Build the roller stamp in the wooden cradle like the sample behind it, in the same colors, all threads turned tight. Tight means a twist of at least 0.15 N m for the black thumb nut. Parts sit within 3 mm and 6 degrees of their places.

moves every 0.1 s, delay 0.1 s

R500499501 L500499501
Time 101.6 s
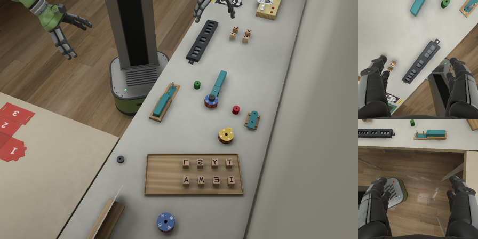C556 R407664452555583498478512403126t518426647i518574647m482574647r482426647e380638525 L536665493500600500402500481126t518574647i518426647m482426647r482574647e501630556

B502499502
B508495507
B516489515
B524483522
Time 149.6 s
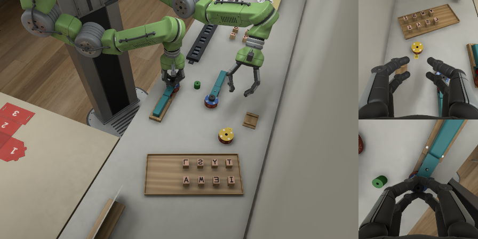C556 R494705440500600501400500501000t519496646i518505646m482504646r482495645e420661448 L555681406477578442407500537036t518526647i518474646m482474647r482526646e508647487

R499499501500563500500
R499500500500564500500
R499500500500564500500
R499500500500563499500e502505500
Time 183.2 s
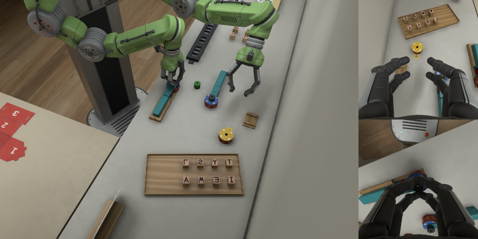C556 R495705440501600499579500561000t519496646i518503644m482506646r482498645e421666449 L555681406477578442407500538036t518526647i518474646m482474647r482526646e508646488

R498501500500559500500t499527482i500467475m500462472r500534474
R498501500500555500500t499530479i500463471m500459467r500536471
R498501500500536500500i500465472
Ri500465473
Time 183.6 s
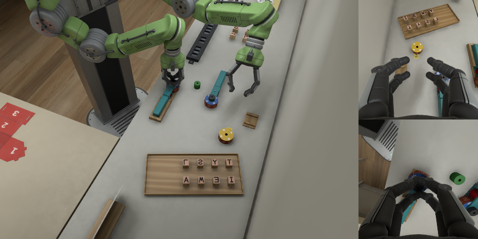C556 R494705440500600499600500495000t519495646i518502643m482506647r482499644e422667449 L555681406477578442407500537036t518526647i518474646m482474647r482526646e508646487

hold
R498501500500500500500
hold
hold
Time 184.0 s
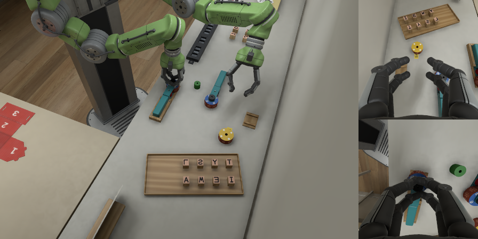C556 R494705440500600499598500481000t519495647i518502643m482507647r482499644e422668448 L555681406477578442407500537036t518526647i518474646m482474647r482526646e508646487

Rt500531479m500458467r500536472
Rt500522486i500475483m500468478r500525482
Rt500503496i500497497m500491493r500502497
Rt499489499i500515502m500509499r500484502
Rt499488500i500516503m500511500r500483503
Ri500514504r500485504
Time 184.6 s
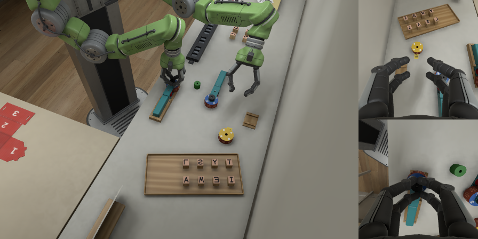C556 R494705440500600499598500481004t519489645i518508644m482511645r482493643e422668448 L555681406477578442407500537036t518526647i518474646m482474647r482526646e508646487

Rt500495501i500507502r500491502
Rr500497501
R499499500500496500500t500497500i500503500m500503500r500497500
R499498500500476500500t500493500i500508500m500508500r500492500
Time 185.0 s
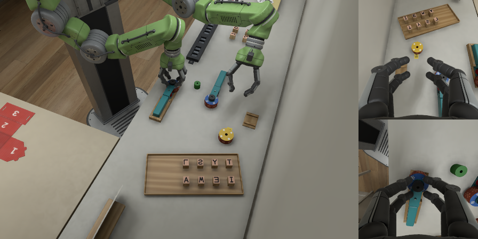C556 R494705440499600499598500482022t518481647i518518647m482518647r482481647e422668448 L555681406477578442407500537036t518526647i518474646m482474647r482526646e508646487

R499497501500455500500r500493500
R499498501500443500500
R499499500501441501500
R499499500501440501500
